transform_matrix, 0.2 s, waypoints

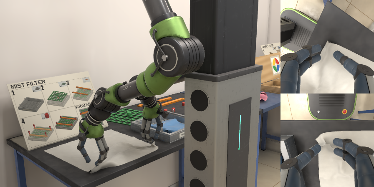R 242 -43 52, 0 0 -100, -9 100 0, 25, tips 0 -22 146, 12 20 146, -12 21 146. L 244 253 51, 0 0 -100, 91 41 0, 25, tips 0 21 145, 12 -21 146, -12 -20 147. Base. Camera -693 881 559, 71 -66 -24, -68 -73 -3
right matrix: -0.996 -0.093 0.002 0.242 -0.093 0.996 -0.003 -0.043 -0.001 -0.003 -1.000 0.052; gripper: 0.025; thumb: 0.000 -0.022 0.146; index: 0.012 0.020 0.146; middle: -0.012 0.021 0.146
left matrix: -0.412 0.911 0.003 0.244 0.911 0.412 -0.005 0.253 -0.006 0.000 -1.000 0.051; gripper: 0.025; thumb: 0.000 0.021 0.145; index: 0.012 -0.021 0.146; middle: -0.012 -0.020 0.147
base: 0.000 0.000 0.000

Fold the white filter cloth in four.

right matrix: -0.987 -0.163 0.002 0.248 -0.163 0.987 -0.004 -0.044 -0.001 -0.004 -1.000 0.081; gripper: 0.044; thumb: 0.000 -0.031 0.146; index: 0.012 0.030 0.146; middle: -0.012 0.030 0.146
left matrix: -0.412 0.911 0.001 0.250 0.911 0.412 -0.005 0.252 -0.005 -0.001 -1.000 0.080; gripper: 0.044; thumb: 0.000 0.031 0.145; index: 0.012 -0.030 0.146; middle: -0.012 -0.030 0.147
